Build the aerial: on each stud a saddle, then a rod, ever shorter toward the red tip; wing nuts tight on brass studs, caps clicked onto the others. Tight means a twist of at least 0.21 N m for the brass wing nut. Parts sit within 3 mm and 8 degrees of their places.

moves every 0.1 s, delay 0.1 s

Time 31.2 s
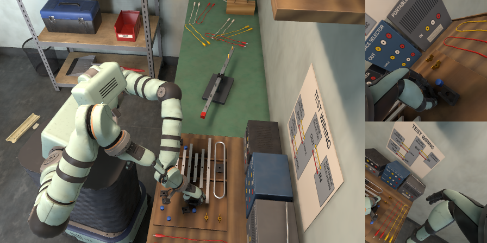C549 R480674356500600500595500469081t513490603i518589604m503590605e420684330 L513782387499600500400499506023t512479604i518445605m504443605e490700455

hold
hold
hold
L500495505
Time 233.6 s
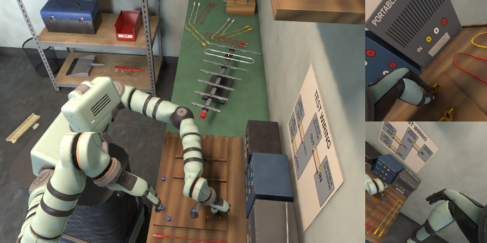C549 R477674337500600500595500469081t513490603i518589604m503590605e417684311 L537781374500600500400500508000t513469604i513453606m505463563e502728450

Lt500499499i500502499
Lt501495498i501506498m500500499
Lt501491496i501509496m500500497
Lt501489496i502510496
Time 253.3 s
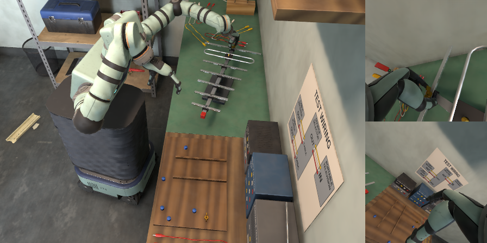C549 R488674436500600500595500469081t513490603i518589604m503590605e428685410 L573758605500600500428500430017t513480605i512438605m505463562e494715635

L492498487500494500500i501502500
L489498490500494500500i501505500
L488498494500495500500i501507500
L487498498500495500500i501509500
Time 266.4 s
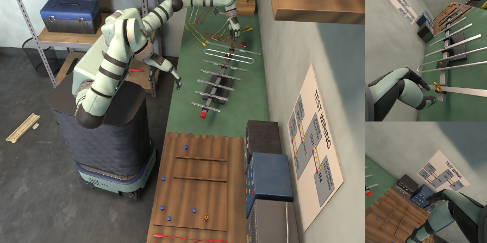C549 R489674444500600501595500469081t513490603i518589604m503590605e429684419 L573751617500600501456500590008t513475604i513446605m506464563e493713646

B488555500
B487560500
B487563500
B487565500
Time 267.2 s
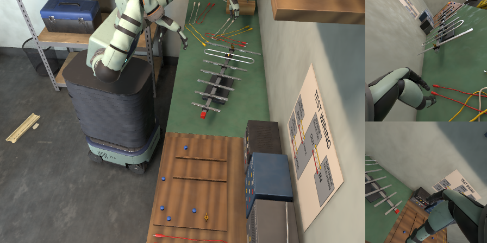C549 R495674499500600500595500469081t513490603i518589604m503590605e434685472 L579751671500600500456500590008t512475604i513446605m506464563e498713699

B490548500
B491541500
B493532500
B495523500
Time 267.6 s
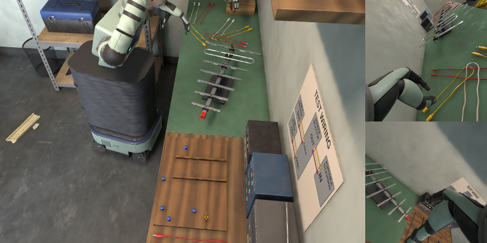C549 R497674521500600500595500469081t513490603i518589604m503590605e437685494 L581752693500600500456500590008t512475604i513446605m506464563e501713721

B497513500
hold
hold
hold
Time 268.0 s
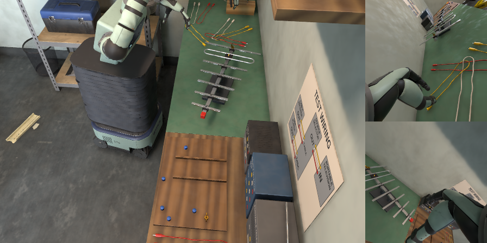C549 R497674527500600500595500469081t513490603i518589604m503590605e437685501 L582751700500600500456500590008t512475604i513446605m506464563e501713728

hold
hold
hold
hold
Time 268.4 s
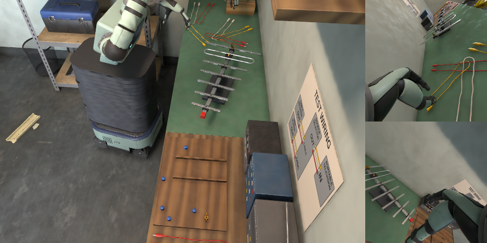C549 R497674527500600500595500469081t513490603i518589604m503590605e437685501 L582751699500600500456500590008t512475604i513446605m506464563e501713728

hold
L498498494500499500500
L497498488500498500500
L497498478500497500500
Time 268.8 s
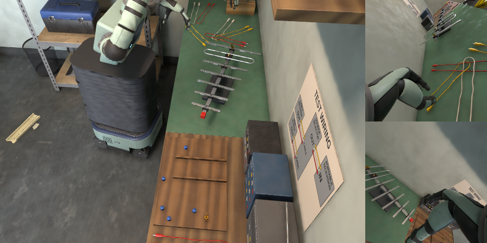C549 R497674527500600500595500469081t513490603i518589604m503590605e437685501 L581751698500600500455500589008t512475604i513446605m506464563e501713728

L496498467500495500500
L495498458500494500500
L494498452500493499500
L494498450500492499500
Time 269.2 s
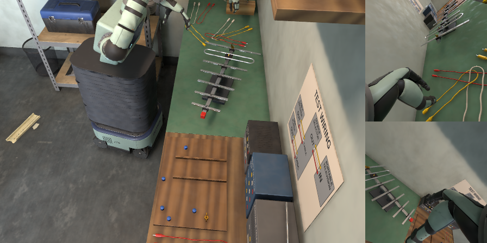C549 R497674527500600500595500469081t513490603i518589604m503590605e437685501 L580751685500600501449499586008t512475604i513446605m506464563e501713728

L494497450499492500500
L494498450499493500500
L495498450500493500500e517498482
L495498450500492500500e519496480
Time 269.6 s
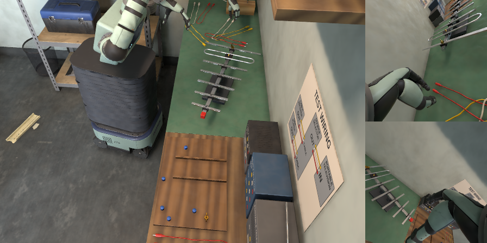C549 R497674527500600500595500469081t513490603i518589604m503590605e437685501 L578751663500600501439500580008t512475604i513446605m506464563e505712724

L494498450499492500500e519497477
L494499450499493500500
L495498450500493499500
L494498451500492499500
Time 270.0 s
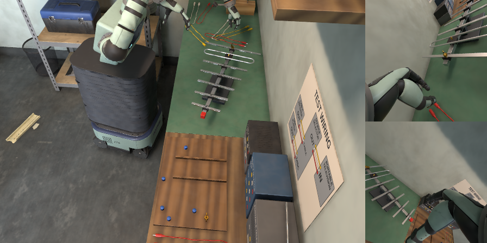C549 R497674527500600500595500469081t513490603i518589604m503590605e437685501 L576751641499600500431499572008t512475604i513446605m506464563e513711714

L493497451499492500500
L494498453499493500500
L495499458500493499500
L496500468500495499500
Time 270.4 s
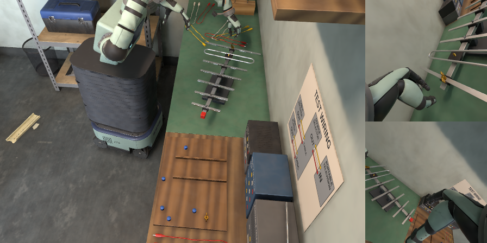C549 R497674526500600500595500469081t513490603i518589604m503590605e437684501 L574751619499600501423499564008t512475604i513446605m506464563e520709699

L497502479499497500500
L498504490499498500500
L498504497e502501494
Le501499496
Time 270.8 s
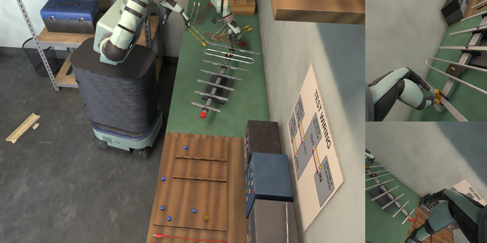C549 R497674526500600500595500469081t513490603i518589604m503590605e437685501 L573753609499600500419499559008t512475604i513446605m506464563e523709691

L499499501
hold
hold
hold
hold
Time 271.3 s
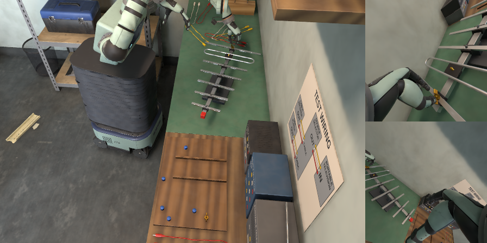C549 R497674526500600500595500469081t513490603i518589604m503590605e437684501 L573753608500600500419500559008t512475604i513446605m506464563e523709691

L499498502
hold
hold
hold
L499498501500502500500
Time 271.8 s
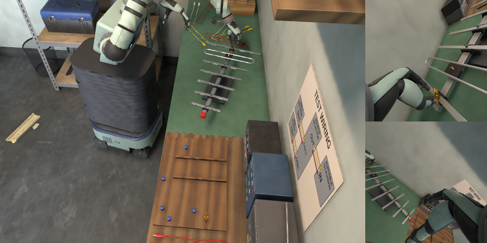C549 R497674526500600500595500469081t513490603i518589604m503590605e437684501 L573753609500600500419500559008t512475604i513446605m506464563e523709691

L499498501500504499500
L499498501500507499500
L499498500500510500500
L499499500500509500500
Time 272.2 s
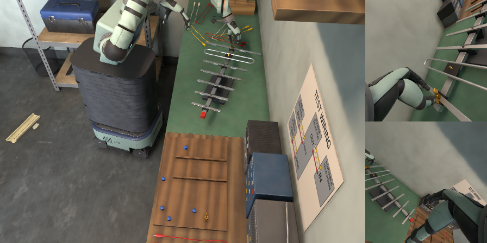C549 R497674526500600500595500469081t513490603i518589604m503590605e437684501 L573753609501600500424500565008t512475604i513446605m506464563e523709692

L499500501500506500500
L499503501
L499506501
L498508500
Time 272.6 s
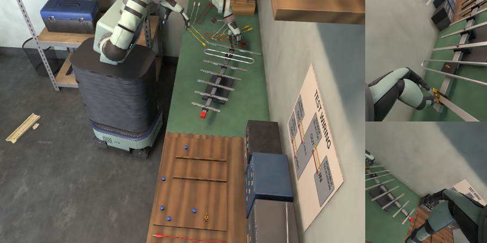C549 R497674526500600500595500469081t513490603i518589604m503590605e437684501 L573754609500600500429500571008t512475604i513446605m506464563e523711692

L498508500500502500500
L499505501500515500500
L500502501500529500500
L500500501500534500500
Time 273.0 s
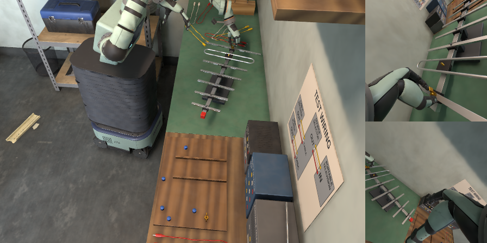C549 R497674526500600500595500469081t513490603i518589604m503590605e437684501 L573757609500600501441500581009t515476604i512445605m506464563e524714693

L499500500500533500500i501502500
L498500499500522500500t493499500
L497500499t492495499i501507498m500500499
Lt492490498i502512497m500500497
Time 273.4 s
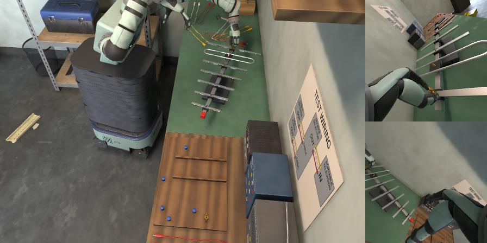C549 R497674527500600500595500469081t513490603i518589604m503590605e437685501 L573757609500600500475500597009t522475604i512444606m506464563e525720690

Lt492489497i502513496
L498498500500500500500m500500497
Li502513496m500500497
hold
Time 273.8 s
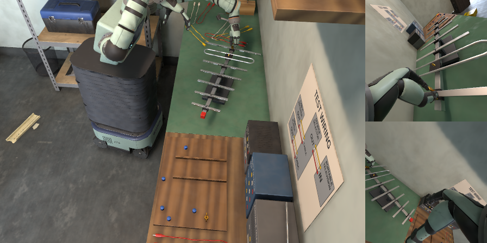C549 R497674526500600500595500469081t513490603i518589604m503590605e437684501 L573758609500600501474500596004t523471603i513446605m506463559e525720690

Lm500500497
Lt495493498
L497498500500502500500t494496499i501508498m500500499
L496499500t493505501i501500500m500501503
L495499500500502500500t492513501i500493500m500502504
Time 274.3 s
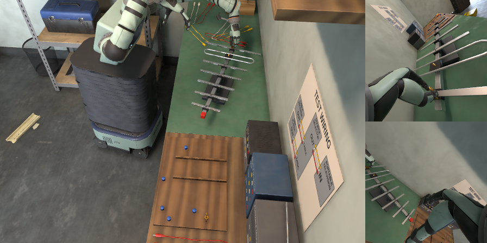C549 R497674526500600500595500469081t513490603i518589604m503590605e437684501 L573758609500600500474500597003t523470603i513446605m506463556e525720690

Lt492514501i500492500m499500506
Lt490515501i501493500m499499503
Lt489511500i500497500m500499502
Lt494504500i500500501
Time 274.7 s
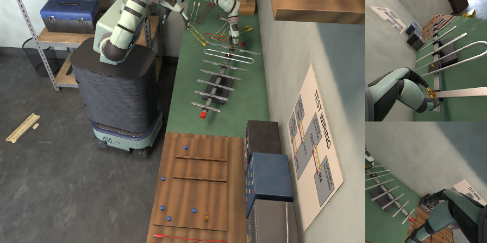C549 R497674526500600500595500469081t513490603i518589604m503590605e437684501 L572757609501600500476500597022t515485604i513437605m505464562e525720691

L500499500t499499500i500501500
Lt502497500
hold
hold
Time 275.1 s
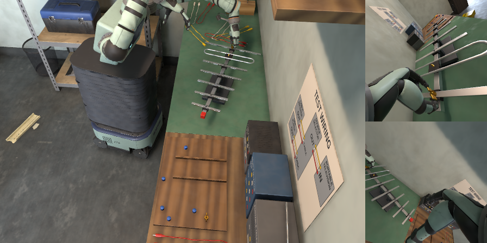C549 R497674526500600500595500469081t513490603i518589604m503590605e437684501 L573758609500600500476500597022t512485604i513437605m506464562e525720690

L499497501
L498494500500499500500
L497491497500498500500
L494489492500494500500
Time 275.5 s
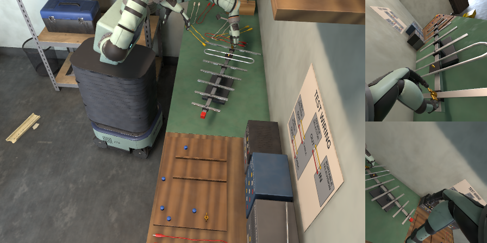C549 R497674526500600500595500469081t513490603i518589604m503590605e437684501 L572756609500600500475500597022t512485604i513437605m506464562e525720690

L490487486500490500500t500499500i500501500
L487490481500486500500t500496500i500505500
L486494478500483500500
L485497477499482500500t500496500i500505500
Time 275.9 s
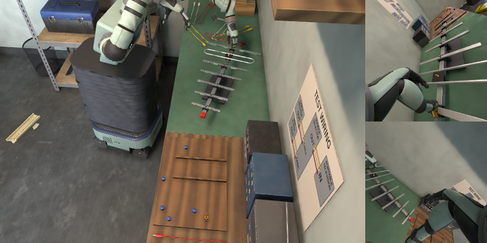C549 R497674526500600500595500469081t513490603i518589604m503590605e437684501 L568753602500600501458499591018t512483604i513440605m506464562e525715688

L484498476499482500500t500496500
L484498476500482500500i500502500
L485498476500482500500t500499500i500502500
L485498477500482500500t501490498i501512497m500500499
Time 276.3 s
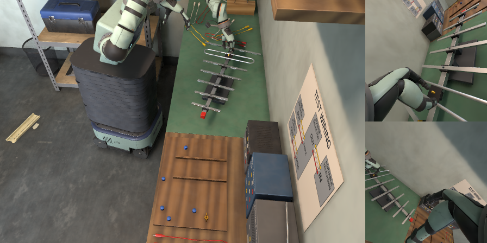C549 R497674526500600500595500469081t513490603i518589604m503590605e437684501 L562753591500600501435499576013t513479604i513444605m506464562e525710681

L485498477499483500500t500498500i500501500m500500501e498486471
L485498476499483500500
L484498477500482500500
L484498477500482499500
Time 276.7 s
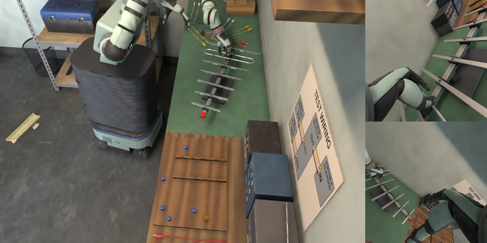C549 R497674526500600500595500469081t513490603i518589604m503590605e437684501 L556753580499600500417499556008t513476604i513446605m506464563e524703669

L485498477500482499500
L485498477500482500500i500499500
L485497477499482500500
L485498478499483499500
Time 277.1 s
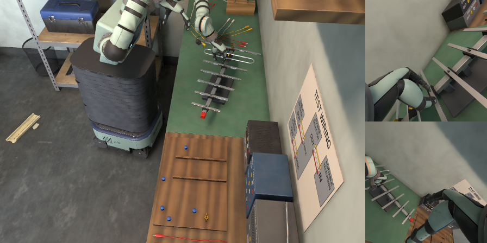C549 R497674526500600500595500469081t513490603i518589604m503590605e437684501 L549752570499600500405499531010t513477604i513445605m506464563e520698654

L486499480500484499500
L489501485500488500500
L493503491500492500500
L497503497
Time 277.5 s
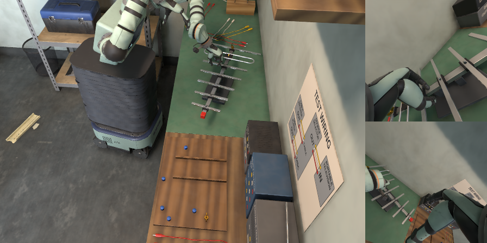C549 R497674526500600500595500469081t513490603i518589604m503590605e437684501 L544753561500600500401500510010t513477604i513445605m506464563e514696639

L499500500
hold
hold
hold
B501498500
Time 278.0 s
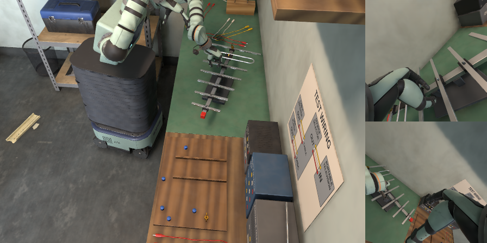C549 R497674526500600500595500469081t513490603i518589604m503590605e437684501 L544754560500600500400500509010t513477604i513445605m506464563e513697637

B502493500
B503487500
B504480500
B505474500
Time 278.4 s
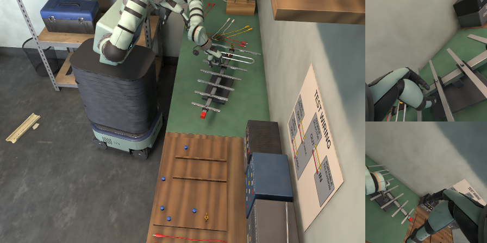C549 R497674524500600500595500469081t513490603i518589604m503590605e437684498 L544754558500600500400500509010t513477604i513445605m506464563e513697634

B506469500
B507464500
B509459500
B510454500
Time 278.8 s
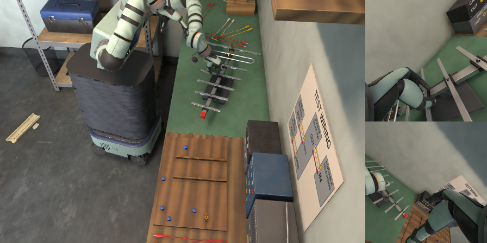C549 R495674510500600500595500469081t513490603i518589604m503590605e435684484 L542754544500600500400500509010t513477604i513445605m506464563e511697620

B510449500
B511445500
B512441499
B513438499
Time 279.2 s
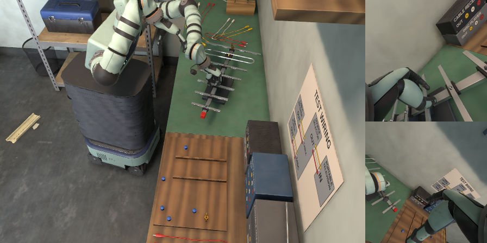C549 R493674487500600500595500469081t513490603i518589604m503590605e433684462 L540754522500600500400500509010t513477604i513445605m506464563e509697598

B514436500
B514434500
B514431500
B515430500
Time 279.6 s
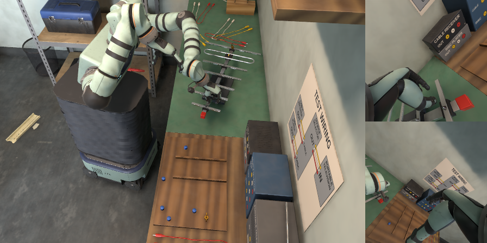C549 R490674458500600500595500469081t513490603i518589604m503590605e430684433 L537754493500600500400500509010t513477604i513445605m506464563e506697569

B515429500
B514429499
B514430499
B515431500
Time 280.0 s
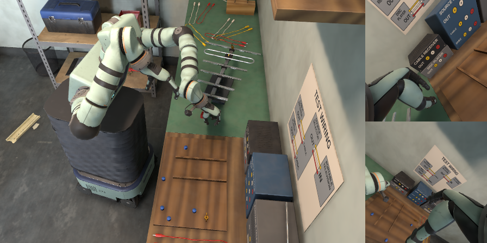C549 R486674422500600500595500469081t513490603i518589604m503590605e426684394 L533754456500600500400500509010t513477604i513445605m506464563e502697529

B515431500
B514433500
B513436500
B513439499
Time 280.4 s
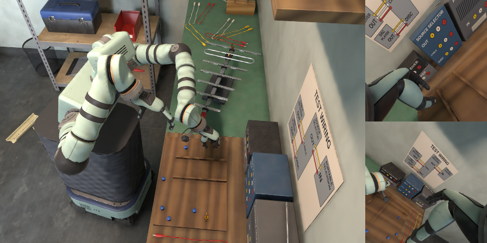C549 R483674395500600500595500469081t513490603i518589604m503590605e423684371 L530754430500600500400500509010t513477604i513445605m506464563e500697506

B512443499
B511446500
B510450500
B510455500
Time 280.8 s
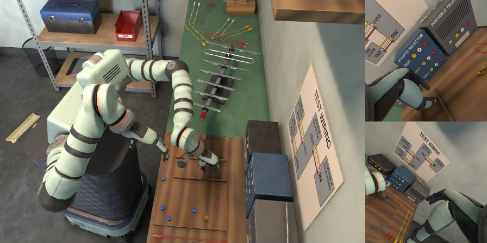C549 R480674369500600500595500469081t513490603i518589604m503590605e420684345 L527754403500600500400500509010t513477604i513445605m506464563e497697480

B509460500
B507465500
B506470500
B505476500
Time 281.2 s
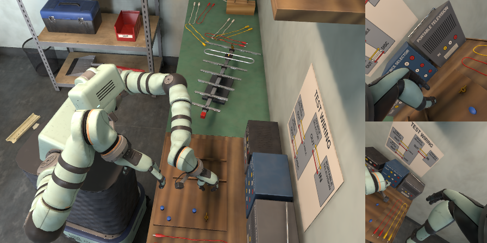C549 R478674349500600500595500469081t513490603i518589604m503590605e418684323 L525754383500600500400500509010t513477604i513445605m506464563e495697459

B504482500
B502488500
B501494500
hold
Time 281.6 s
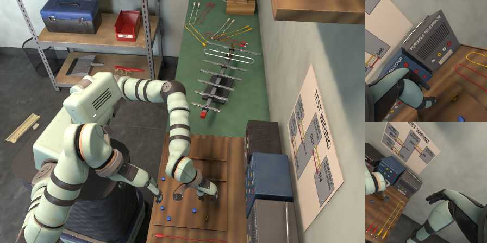C549 R477674342500600501595500469081t513490603i518589604m503590605e417684318 L524754376500600500400500509010t513477604i513445605m506464563e494697453

hold
hold
hold
L499499500
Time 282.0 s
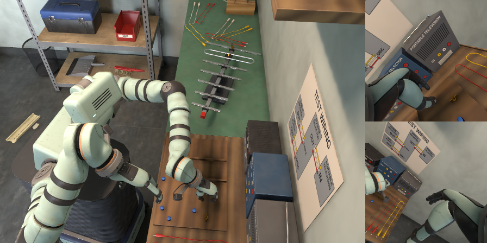C549 R477674342500600500595500469081t513490603i518589604m503590605e417684317 L524754376500600500400500509010t513477604i513445605m506464563e494697453

L501503501500499500500
L503508502500498500500
L502517502
L500525502
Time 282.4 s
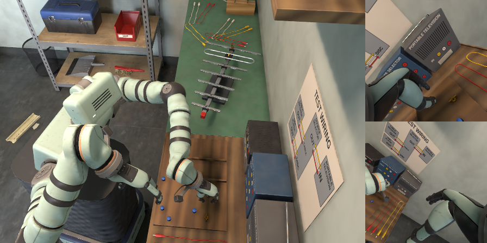C549 R477674342500600500595500469081t513490603i518589604m503590605e417684317 L525756376500600500400500508010t513477604i513445605m506464563e494698452

L499528502
L499527502
L499519502
L499511502
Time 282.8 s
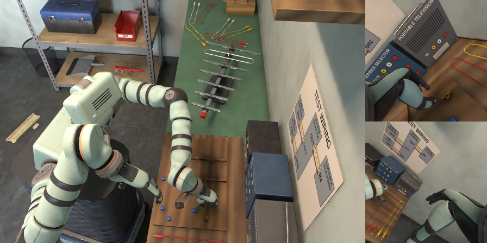C549 R477674342500600500595500469081t513490603i518589604m503590605e417684317 L525768376500600501400500507010t513477604i513445605m506464563e496704451

L499505501
hold
hold
hold
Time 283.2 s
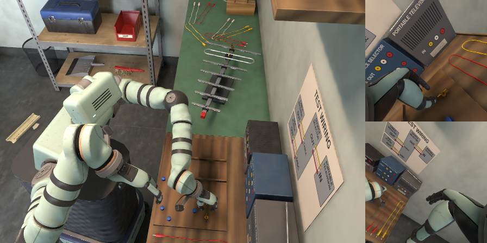C549 R477674342500600500595500469081t513490603i518589604m503590605e417684317 L525772376500600500400500507010t513477604i513445605m506464563e496706450

L500500501
L500503500499502499500
L499508500
L499512501
L499514501
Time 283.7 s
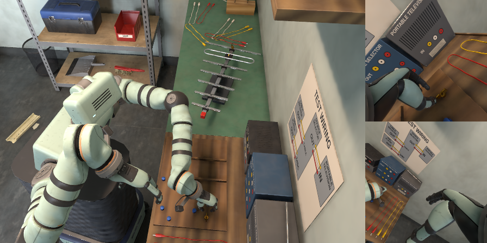C549 R477674342500600500595500469081t513490603i518589604m503590605e417684317 L525774376501600500400501509010t513477604i513445605m506464563e497708450

L500513501
L499510501
L499505502
L499501502
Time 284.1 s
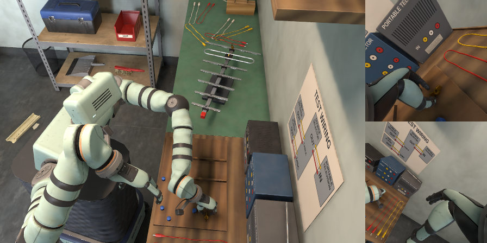C549 R477674342500600500595500469081t513490603i518589604m503590605e417684317 L525781376501600500400501509010t513477604i513445605m506464563e497712450

L499499501
Lt500498500i500502500
L499499501t500496500i500504500
Lt500496500i500504500
